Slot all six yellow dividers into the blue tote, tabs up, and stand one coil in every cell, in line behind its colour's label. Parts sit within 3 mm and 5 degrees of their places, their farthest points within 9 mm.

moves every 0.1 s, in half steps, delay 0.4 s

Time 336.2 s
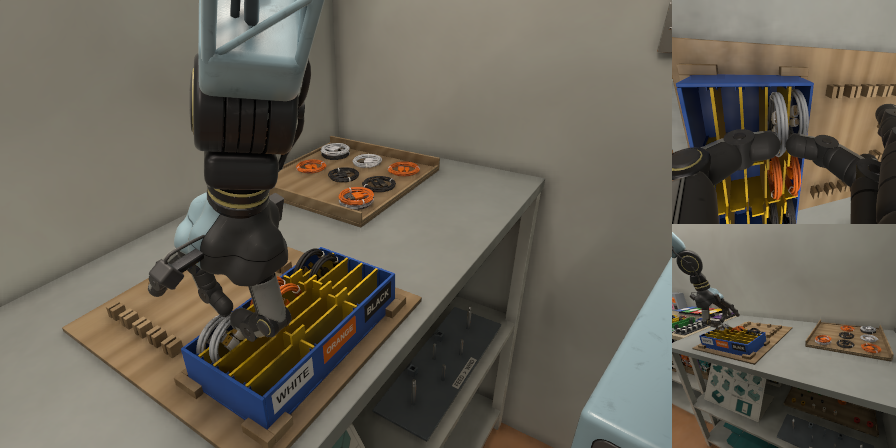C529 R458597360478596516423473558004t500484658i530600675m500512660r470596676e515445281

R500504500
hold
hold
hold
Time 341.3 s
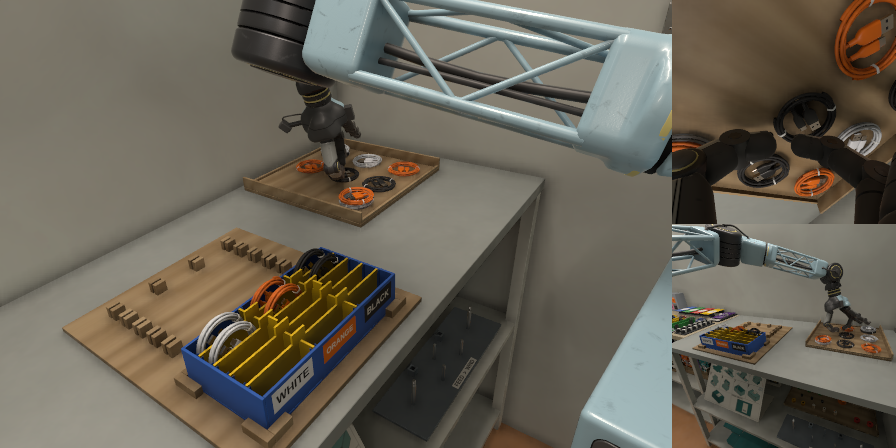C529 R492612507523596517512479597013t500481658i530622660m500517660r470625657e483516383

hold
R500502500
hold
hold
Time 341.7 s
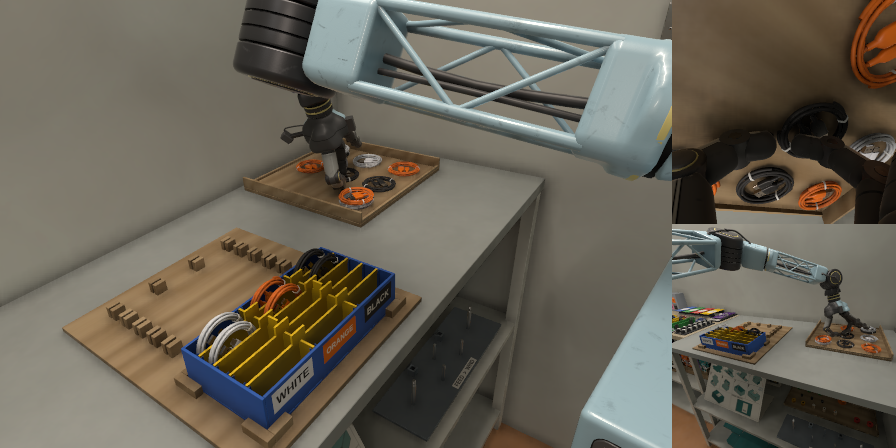C529 R492616507523596517512479597013t500481658i530622660m500517660r470625657e482519383

Rt500504500i500503497m500497501
Rt500505500m500496501
Rt500505500m500496501
Rt500504500m500495500
Rt500504500m500501500
Rt500500499m500497498
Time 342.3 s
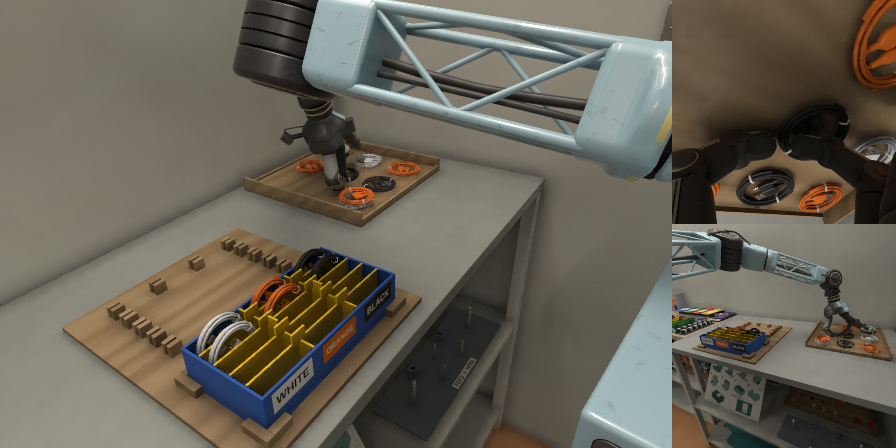C529 R492617507523596518512479597010t500482658i530622660m500516660r470625657e482519383

Rt500502498i500501499m500493496r500497503
Rt500504496i500497503m500488494r500493506
R500496500t500506496i500493505m500488494r500491508
R501488498i500492506r500492506
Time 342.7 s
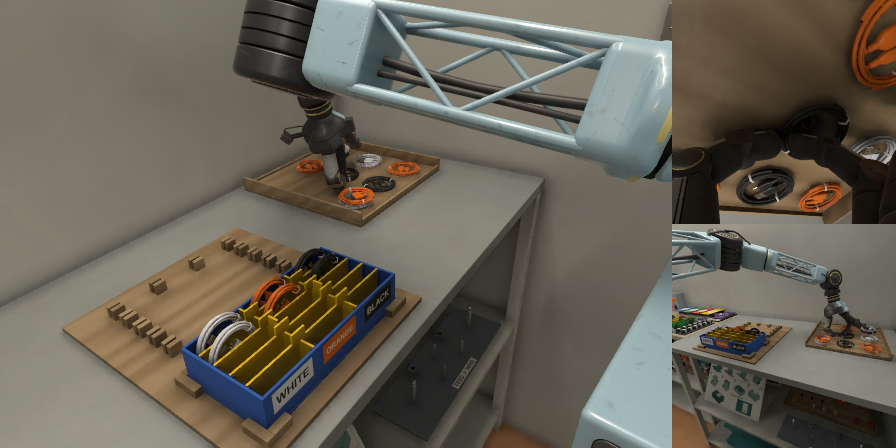C529 R492616507523596518512479597005t500486658i530621660m500515660r470625657e482519383

R502478494499498504500i500492506r500492506
R505466486496492512500i500492505r500493505
R507460476492486521500i500493505r500497502
R512458465489480526500
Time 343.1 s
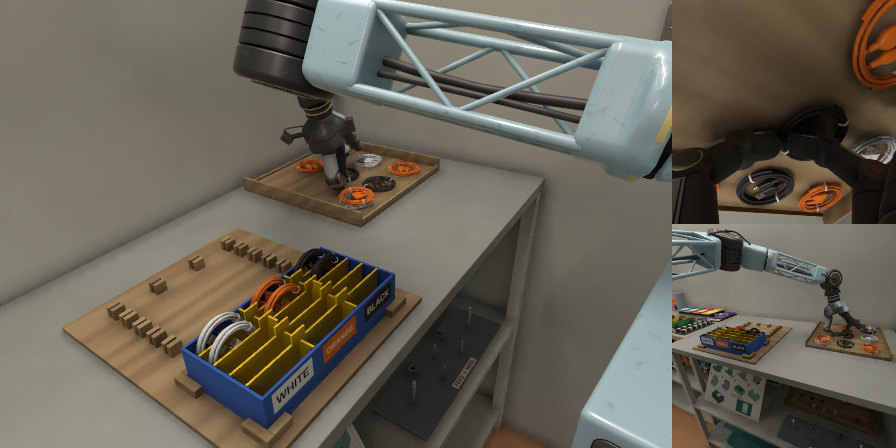C529 R492616507523596517512479597005t500485658i530614666m500513660r470616664e482519383

R513460453487478530500i500495503r500501499e533400498
R516462443486478531500i500500499e538400497
R517466429486480531500e543400498
R520470419486480531500i500499500e548398494
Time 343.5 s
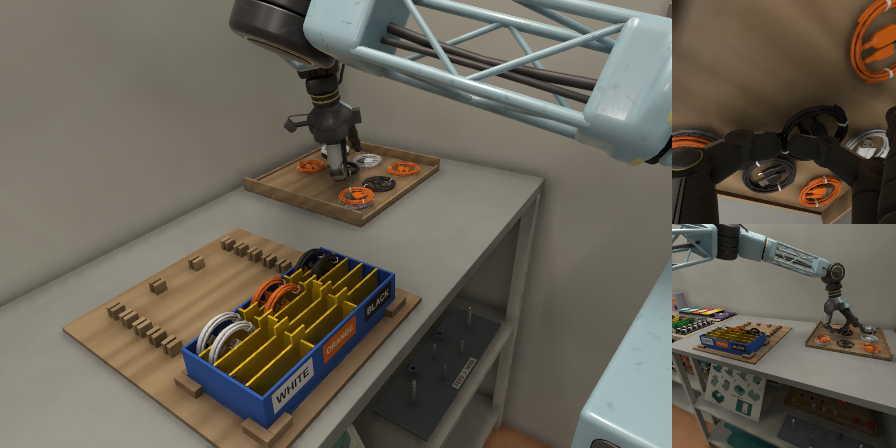C529 R493609502509598515506485599005t500485658i530607671m500513660r470606672e485504382

R521474407486478531500i500494503e551404494
R521476400486478531500i500492504e552412495
R521480393484478530500e552420495
R522482388484480530500i500495502e553430498
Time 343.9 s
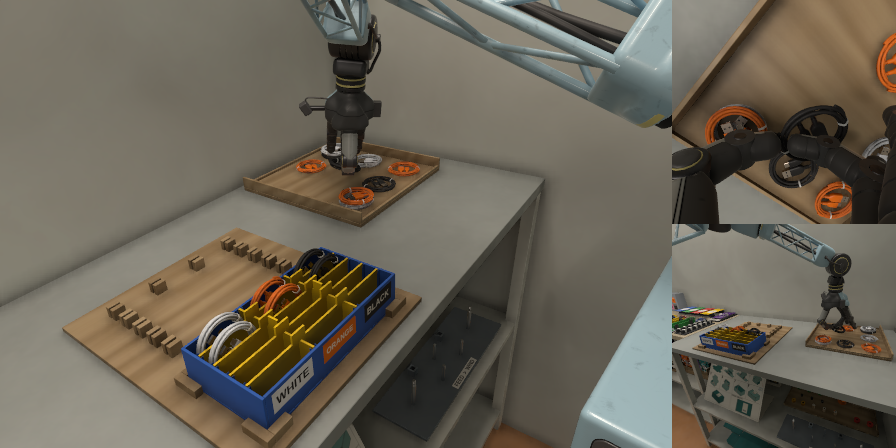C529 R495602488486599506493493600005t500485658i530606671m500513660r470603673e493484380

R522486388484480530500e552440499
R521490386485478529500e551448504
R521494386485478529500e548458509
R520496387485478529500e541468514
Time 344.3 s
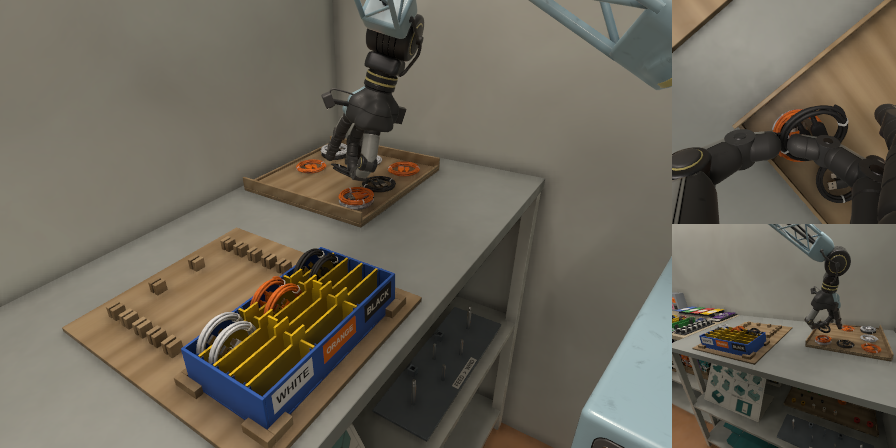C529 R499597464463592492477500597005t500485658i530597675m500513660r470603674e504467378

R520500387484478530500e537480521
R518504390484478530500e532490527
R515508394484478530500e526504535
R515512398484478530500e521516544
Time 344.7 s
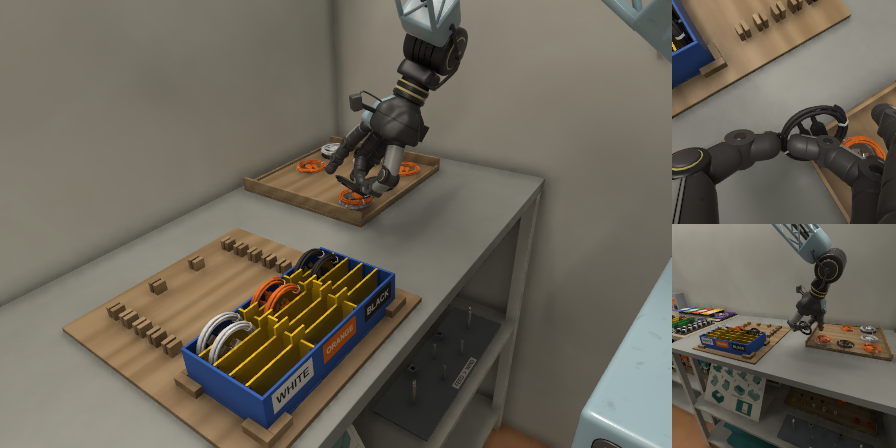C529 R502596443449584480464501593005t500485658i530596676m500513660r470603674e513457379

R512516406483476532500e514530554
R509520416483476532500e509544560
R506526429483476532500e503556566
R503530439484478530500
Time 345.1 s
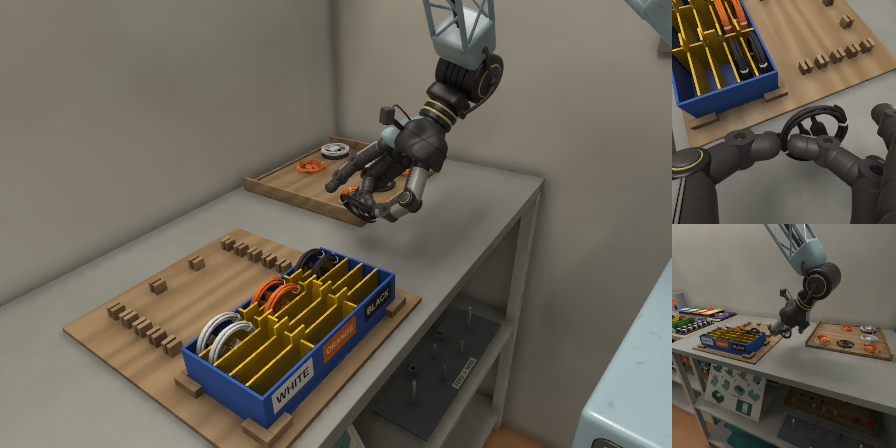C529 R505597421437569464451500587005t500485658i530596676m500513660r470603674e519456384

R501532452485480529500
R501534464488482524500
R502532477491488516500
R501526488
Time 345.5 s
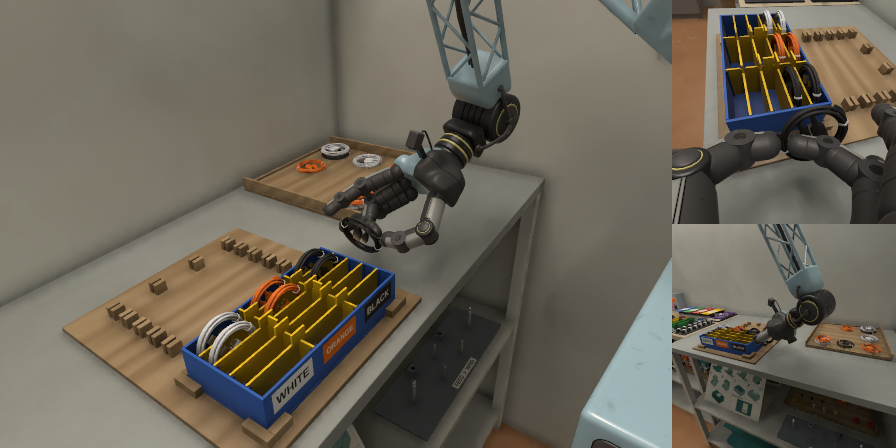C529 R506601406431550448438496578005t500485658i530596676m500513660r470603674e520465396

R499516497
hold
hold
R502500501
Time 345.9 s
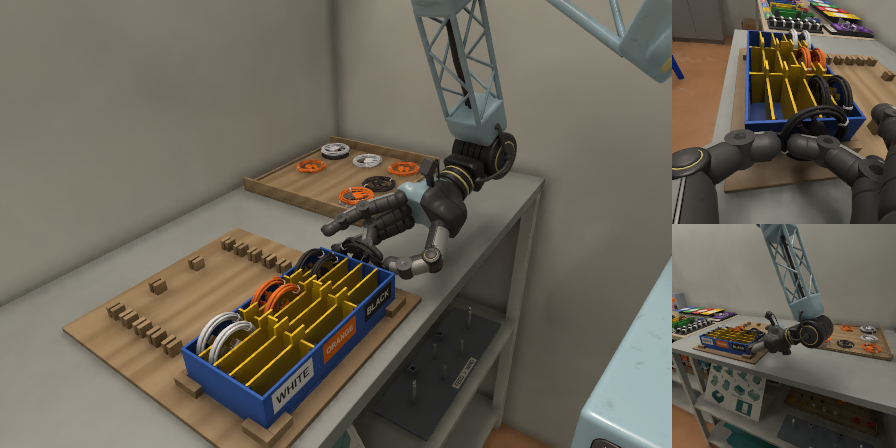C529 R506606400431538439432493573005t500485658i530596676m500513660r470603674e520476405

hold
hold
hold
R500502500
R500504500
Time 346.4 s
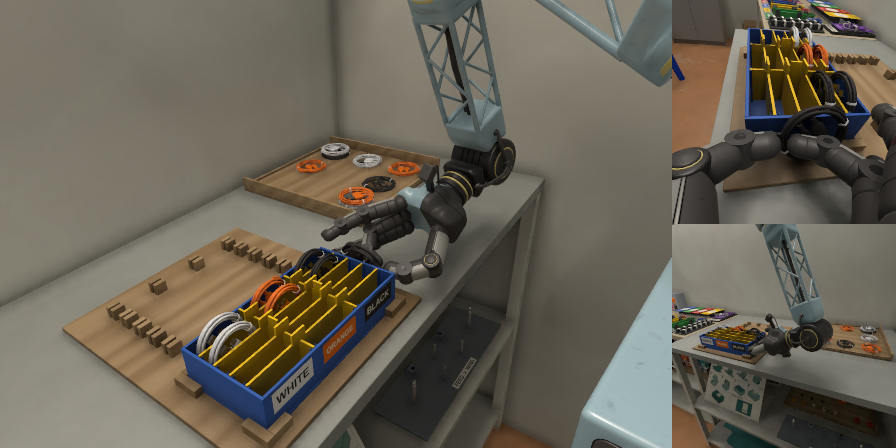C529 R506607400431538439432493573005t500485658i530596676m500513660r470603674e520476405

R500506500
R500508500
R500510500t500505497i500499501m500491496r500504497
Rt500502499i500499500m500497499r500502499e494508501
Rt500499500i500500499m500501500r500501500
Ri500501500
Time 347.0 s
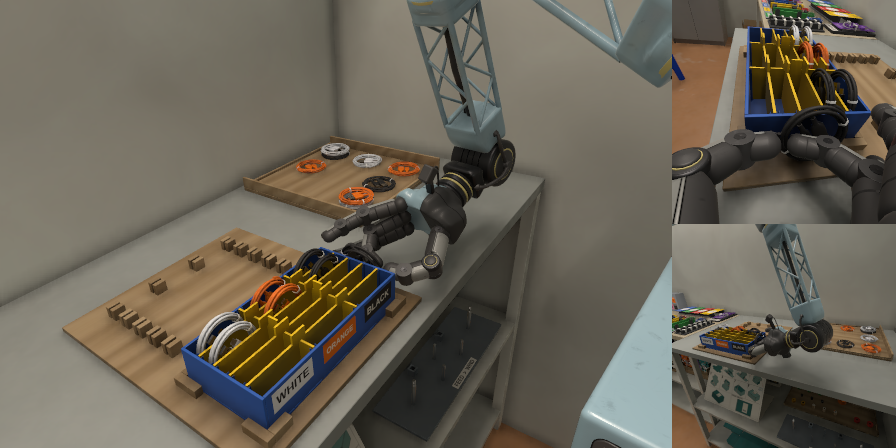C529 R506608400431538439432493573005t500485658i530596676m500513660r470603674e520477406

Rt500498500i500501500m500502500
Rt500498500i500502499m500502500r500502499
Ri500505498r500504498
R503500499t500497500i500516491m500502500r500512492
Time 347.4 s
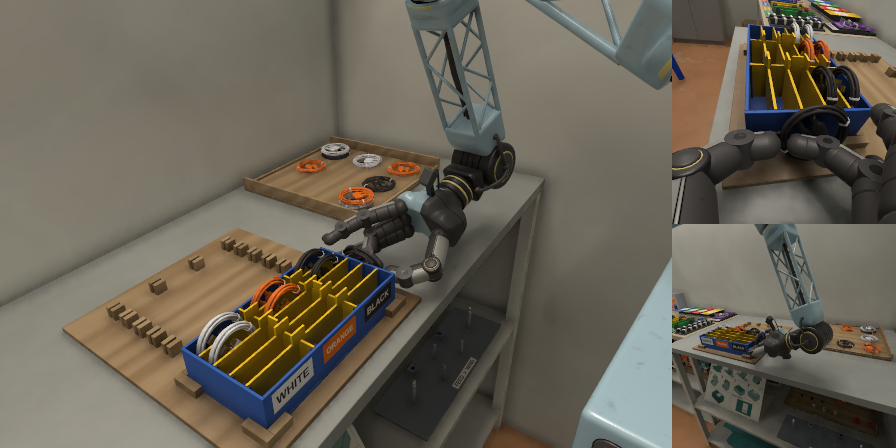C529 R506609400431538439432493573005t500484658i530595676m500513660r470603674e519478406

R506500499500498500500t500498500i500517490m500502500r500509494
R509498504i500516489r500514489
R511496512502496501500i500514490r500508494
R512494518508492503500i500510492r500507494
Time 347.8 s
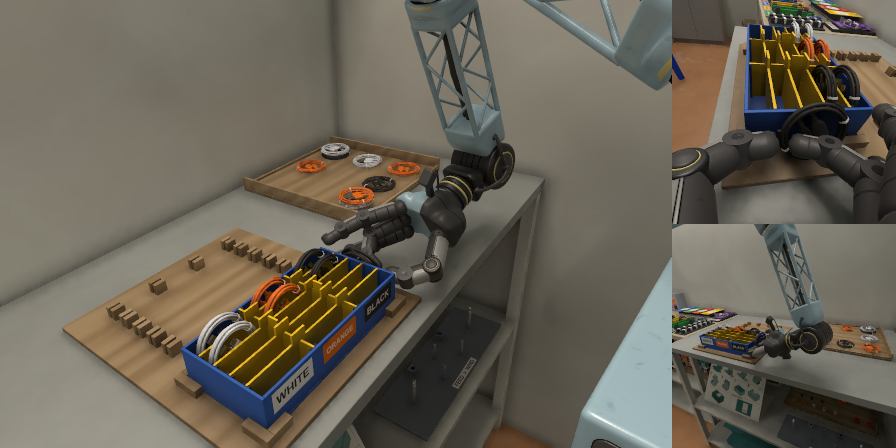C529 R506609400431538439432493573009t500483658i530599674m500515660r470606672e519478406

R509492516515486503500i500507494r500507494
R504486512521478505500i500504497
R500482507524474504500e486472468
R499480509525472505500
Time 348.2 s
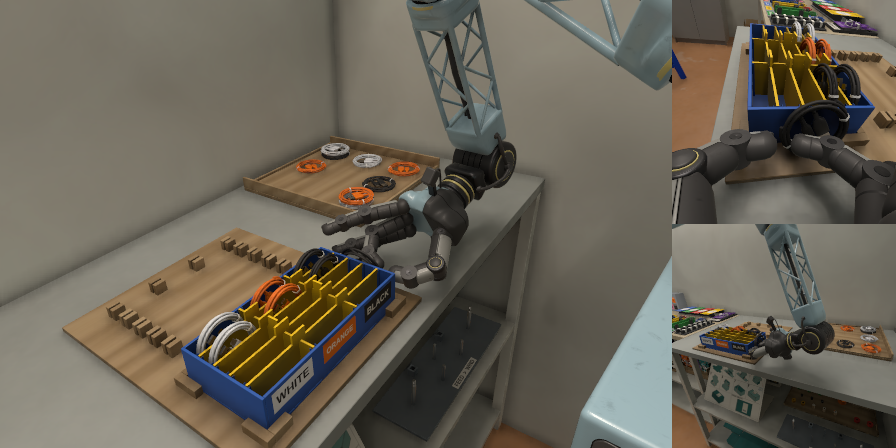C529 R508609402432538438431492571012t500481658i530619661m500517660r470619662e520478407

R495480507528470505500r500501499
R494480505528470505500
R492480504528470505500
R491480503528470505500
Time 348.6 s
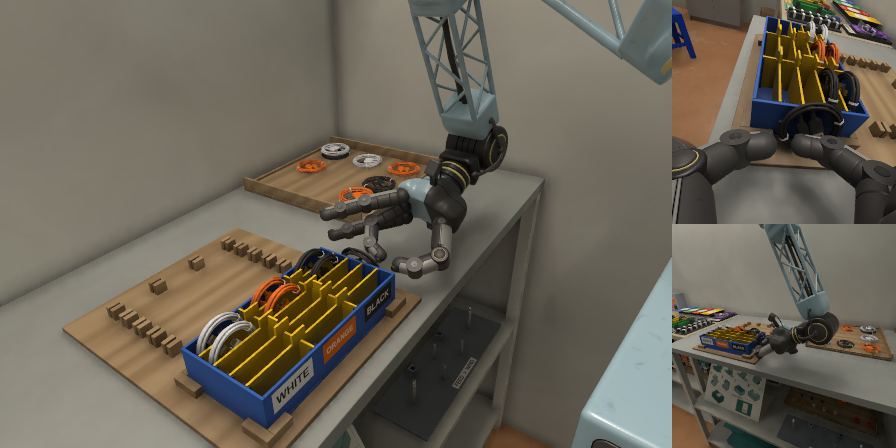C529 R509606404440546434421480558013t500481658i530625657m500517660r470624658e518473401

R489480502528470505500e489462449
R488480499528472505500e490464447
R488482499528472505500
R487480501527470507500
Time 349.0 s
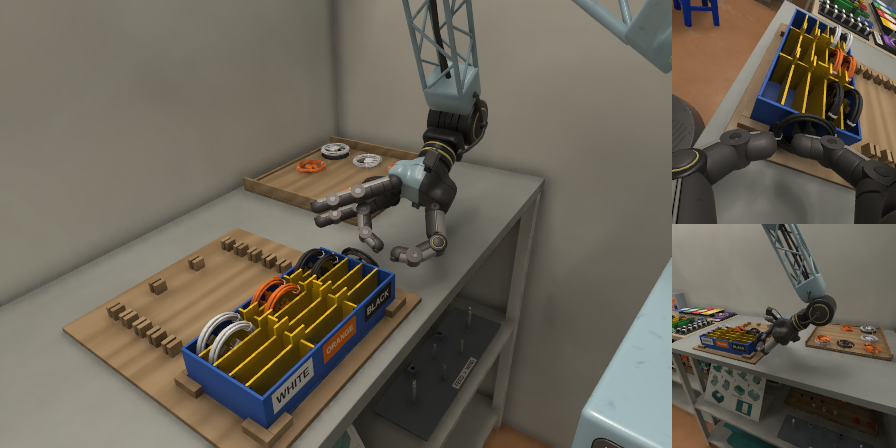C529 R508603405452556433412467535013t500481658i530624657m500517660r470625657e517464393

R486482500525470505500
R484484499527472504500
R485484497528472505500
R486484495528470505500e503464443
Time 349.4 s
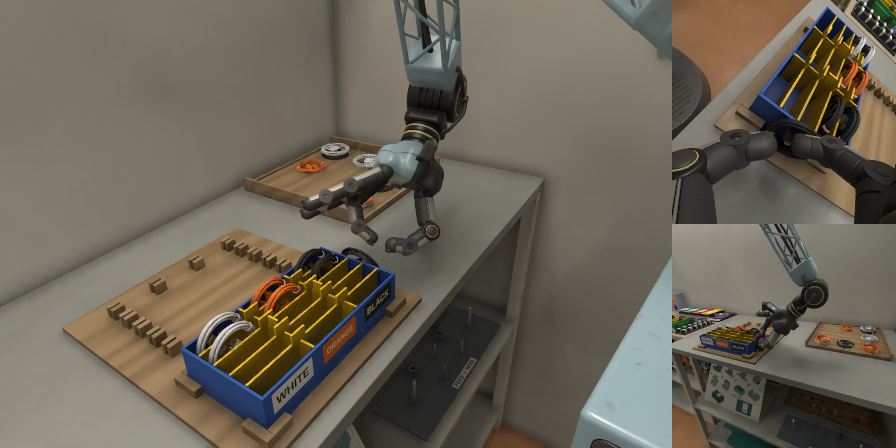C529 R506599405462568437409459510013t500481658i530624657m500517660r470625657e517457383

R488486496528470505500e503466443
R486488495528470505500e506466446
R486488495528472505500e511464449
R486488495528472505500e513466450
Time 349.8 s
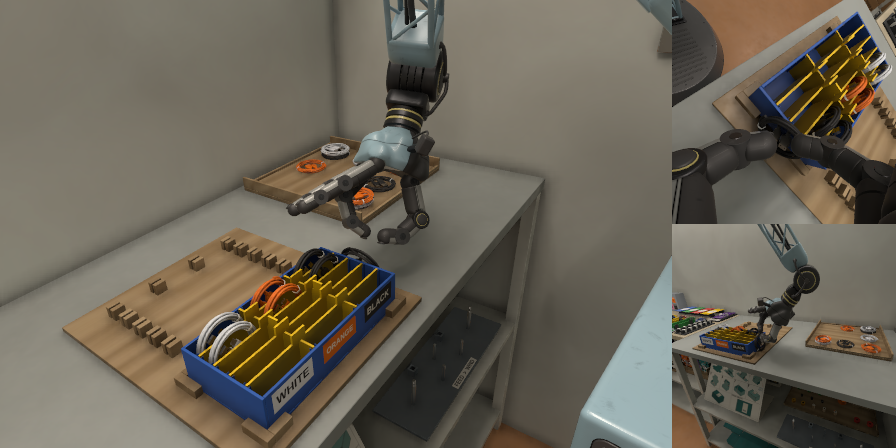C529 R503596405472578444412456483013t500481658i530624657m500517660r470625657e517449372

R487490494528470505500e515468450
R490494493528470505500e518470454
R492494494527472507500e519470455
R493496493527472507500
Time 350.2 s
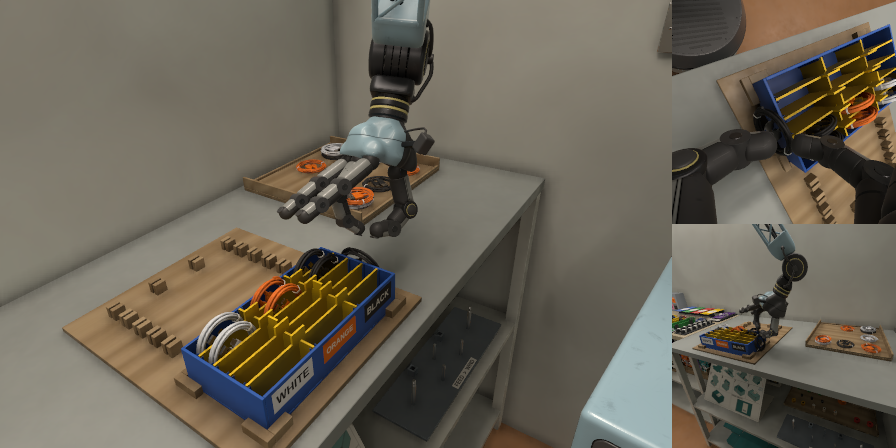C529 R500594405479587455420459457013t500481658i530624657m500517660r470625657e519442362

R495498494525474505500
R495498494519480504500
R497498498513488502500
hold
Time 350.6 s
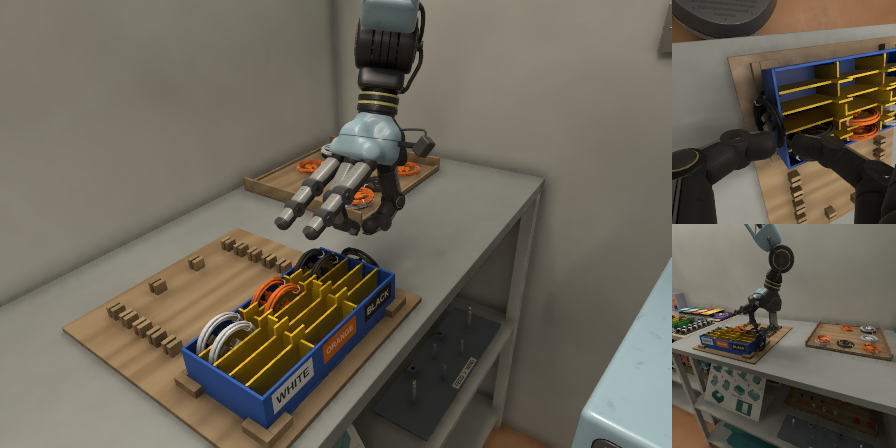C529 R499593404483593468433466434013t500481658i530624657m500517660r470625657e523437353

hold
R500500500500500500500
hold
hold
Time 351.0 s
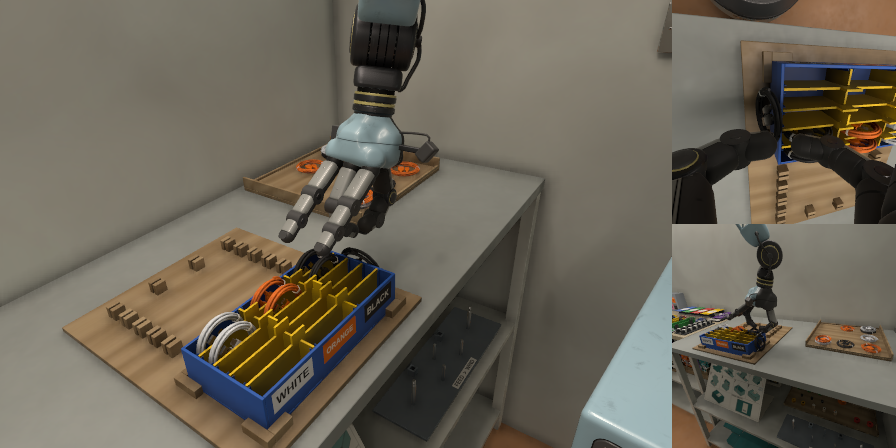C529 R498592403484596478443473422013t500481658i530624657m500517660r470625657e526434349

R500508500504500498500
R498516499508500496500
R496524495511498491500
R496528495512498489500
R497528498509498494500
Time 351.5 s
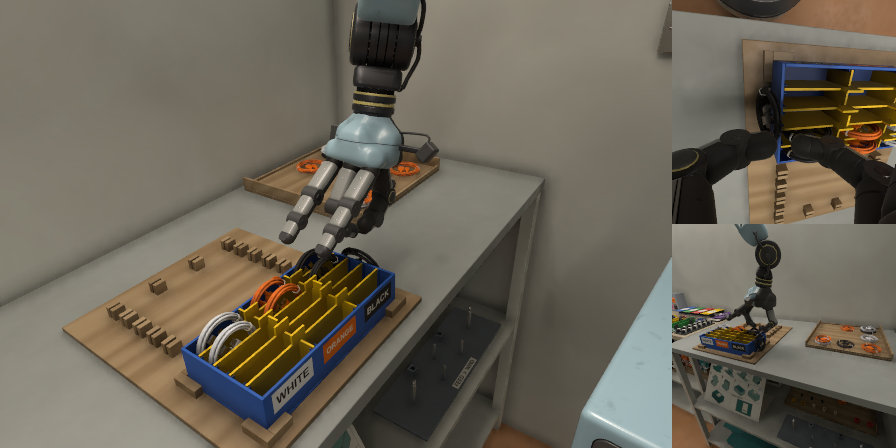C529 R498593403485597479443474422013t500481658i530624657m500517660r470625657e525434349

R500522500504500498500
R502516501
R500510500
hold
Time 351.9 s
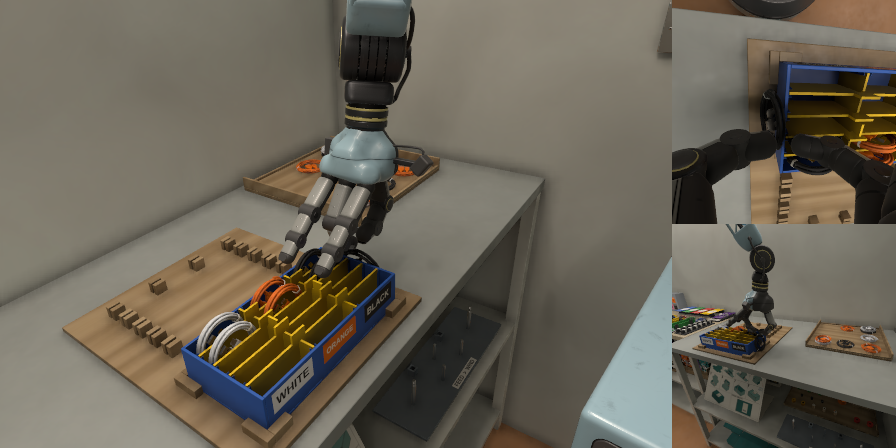C529 R497598402491599486443483420013t500481658i530624657m500517660r470625657e521436347

hold
R502500501
Re495502494
hold
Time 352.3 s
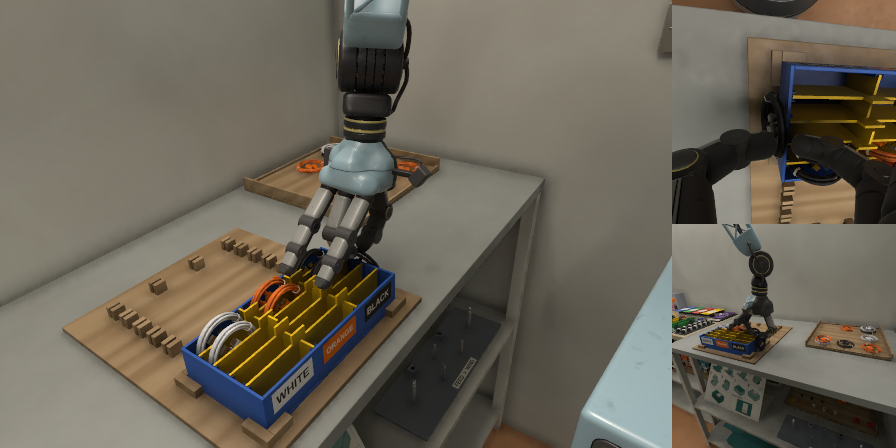C529 R497601402491599486442483420013t500481658i530624657m500517660r470625657e520437348

hold
hold
Rt500504500m500496500
Rt500505500m500495500
Rm500495500
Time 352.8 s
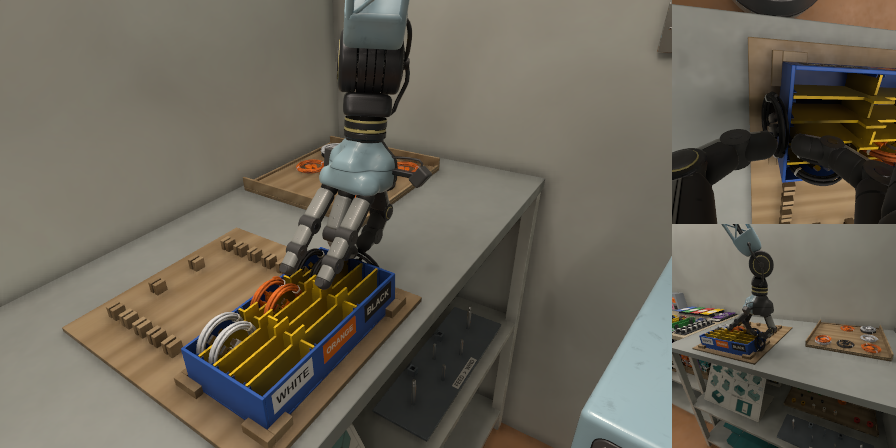C529 R497601402491599486442483420013t500481658i530624657m500517660r470625657e519438347

Rt500504500m500495500
Rt500500499m500497498r500499501
Rt500503497i500497503m500493495r500495504
Rt500506496i500493506m500489493r500493506
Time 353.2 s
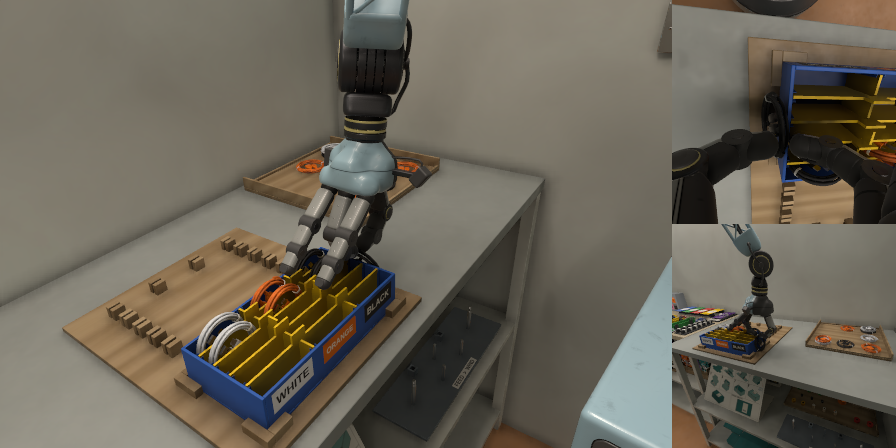C529 R497601403491599486442483420007t500484658i530624657m500514660r470625657e519438347

Rt500506496i500491508r500493506
R502496501t500507496i500492507m500489494r500492506
R503490502i500492506r500492506
R505476506502500501500t500508496i500493505r500492506
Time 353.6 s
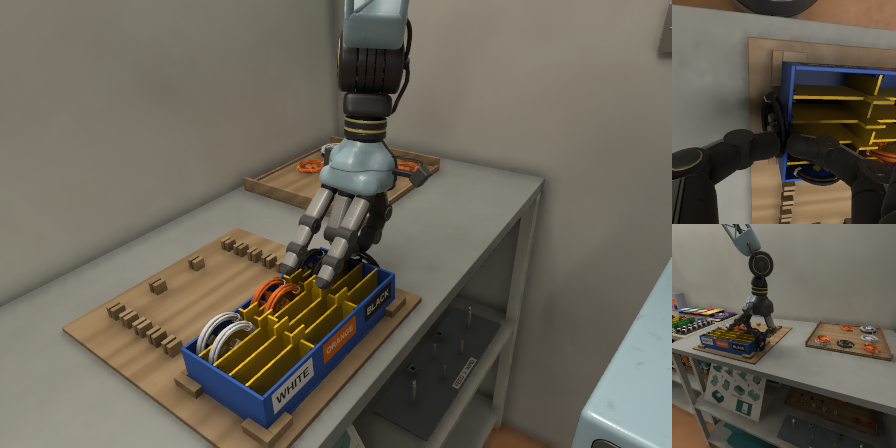C529 R497601403491599486442483420005t500484658i530622660m500513660r470621660e519438347

R508456510i500494504m500490495r500492505
R507440507501504498500i500494504r500492505
R505430503500508500500i500495503r500493504e538468463
R500438500500518500500i500496503m500489494r500493504
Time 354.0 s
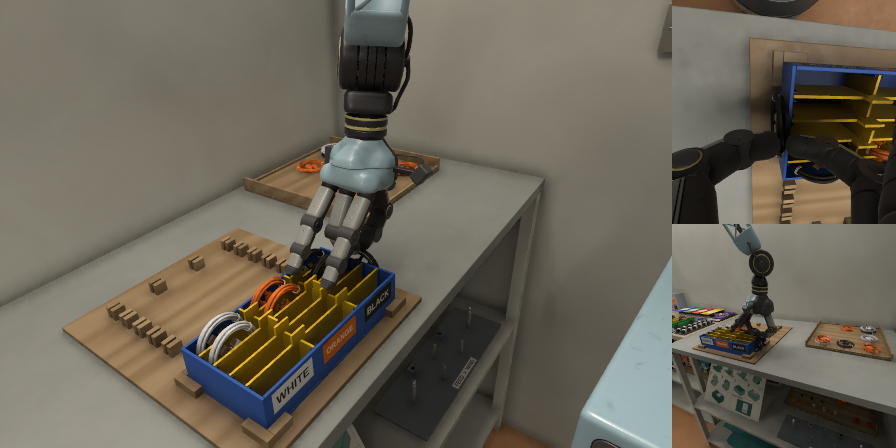C529 R498599403490599487443484420004t500484658i530612668m500512660r470612667e521436346

R499454497499528502500
R499470494499536502500i500498501r500495503
R497476491499540502500i500502499r500496502
R496478488500542500500
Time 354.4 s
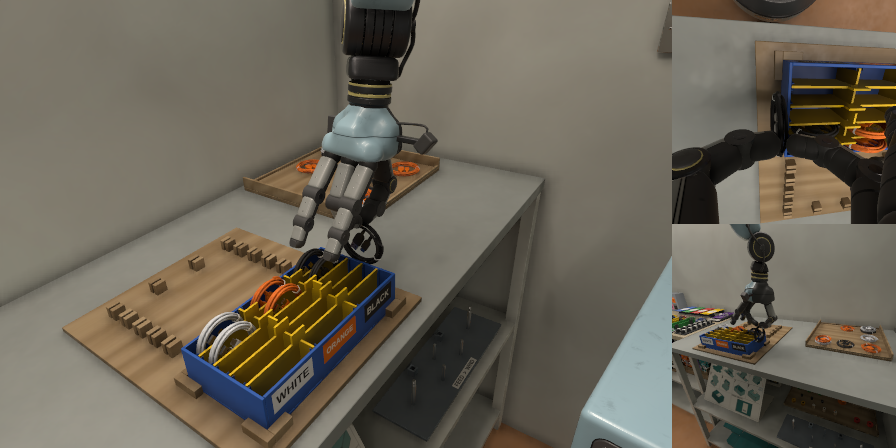C529 R499586404489599488438484423004t500485658i530606671m500512660r470603672e528430340

R495480487500542500500i500500499r500499500e514490469
R493484485499540502500i500500499r500499500e514490469
R493484483499540502500i500499500r500498500e516490470
R493486483501542503500t500507495i500495503r500497501e516490470
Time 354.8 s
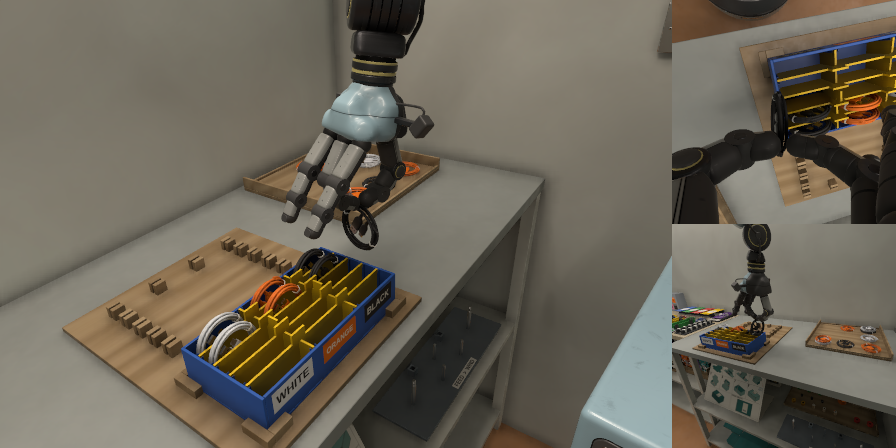C529 R498580403486599491420483443004t500485658i530606671m500512660r470598675e534426335

R491488482501542503500i500492504e516490467
R492490480499540502500
R491490482499540502500
R491492482499540502500i500497501
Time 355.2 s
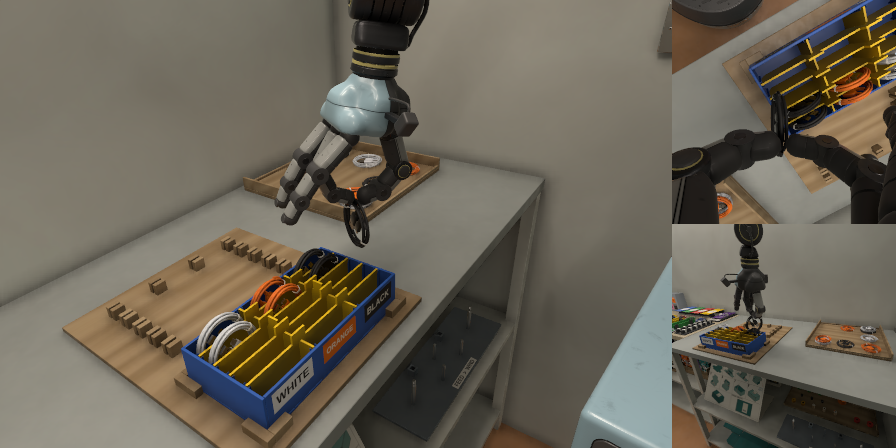C529 R496577400482598496407482469004t500485658i530605672m500512660r470595676e537424328

R491496482501542503500
R493498483501542503500e501500464
R493500483501540503500
R493502483499540502500
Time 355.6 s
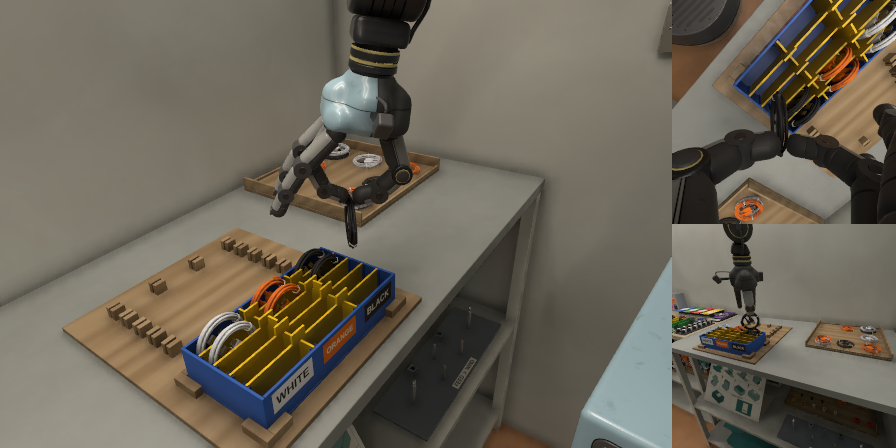C529 R495575396481598501402481497004t500485658i530597675m500512660r470594676e539423322

R493504485499540502500
R495506489499540502500
R497506491499540502500e475514458
R497512493501538503500e470518462
